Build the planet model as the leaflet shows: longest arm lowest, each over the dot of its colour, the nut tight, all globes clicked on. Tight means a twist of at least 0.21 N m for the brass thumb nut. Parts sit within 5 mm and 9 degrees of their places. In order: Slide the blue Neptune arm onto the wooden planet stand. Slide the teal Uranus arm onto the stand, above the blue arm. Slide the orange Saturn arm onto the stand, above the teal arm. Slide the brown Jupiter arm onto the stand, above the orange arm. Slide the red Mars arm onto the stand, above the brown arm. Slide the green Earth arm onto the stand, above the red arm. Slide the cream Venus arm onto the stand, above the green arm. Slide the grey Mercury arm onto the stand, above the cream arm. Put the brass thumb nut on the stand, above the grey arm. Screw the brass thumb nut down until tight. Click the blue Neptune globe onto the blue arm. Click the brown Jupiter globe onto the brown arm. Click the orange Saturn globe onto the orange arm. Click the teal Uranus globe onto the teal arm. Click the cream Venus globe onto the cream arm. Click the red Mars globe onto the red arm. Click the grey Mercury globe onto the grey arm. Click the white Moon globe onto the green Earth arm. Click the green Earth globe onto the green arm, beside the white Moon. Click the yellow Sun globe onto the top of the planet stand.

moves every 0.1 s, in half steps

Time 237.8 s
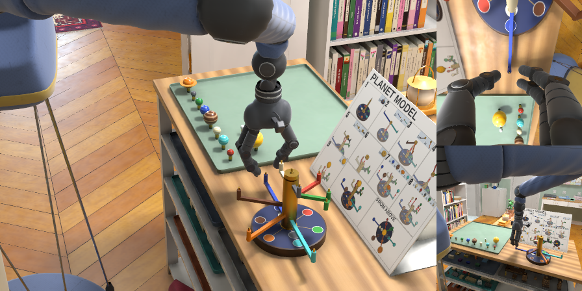C532 R524740613500600500403500476034t500471676i515528678m485527678e501604520

hold
hold
hold
R500488491t500503500i500495499m500496500
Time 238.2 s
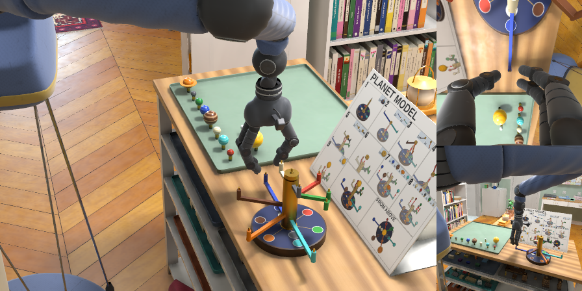C532 R524740613500600500403500476034t500471676i515528678m485527678e501604520

R504478480t500504500
R507464465t500501500i500499500m500500501e475480468
R510452453t500505499i500495499m500496499e466470457
R512440443t500502500i500498500m500498500
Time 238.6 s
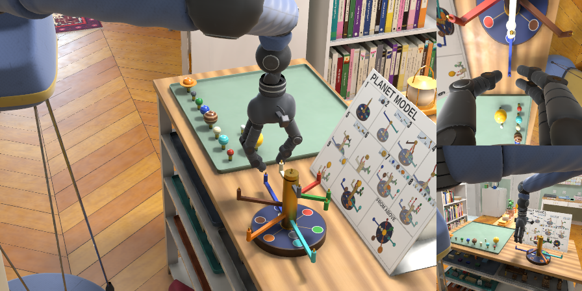C532 R526734607500600500403500476028t500474676i515524678m485525678e496599513

R514436438t500505499i500496499m500496499
R514440442t500499500i500501500m500501500
R513448449t500499501i500501501m500500501
R510460462i500501501
